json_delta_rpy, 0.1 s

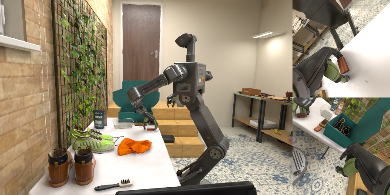R 301 -294 136, -5 8 -100, 82 58 0, 14, tips 15 26 124, 15 68 125, 6 43 74, -10 40 66, -22 39 60. L 289 135 16, 0 -1 -100, 91 42 0, 71, tips 16 -3 124, 23 -88 125, 6 -90 125, -10 -40 66, -21 -40 59. Base. Camera -436 1381 467, 52 -84 -13, -85 -53 2

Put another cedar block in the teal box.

{"left": {"grip": 0.63, "thumb": {"thumb_x": 0.4, "thumb_y": -1.1, "thumb_z": 0.0}, "index": {"index_x": 0.0, "index_y": 1.4, "index_z": 0.0}, "middle": {"middle_x": 0.0, "middle_y": 1.2, "middle_z": 0.0}}}
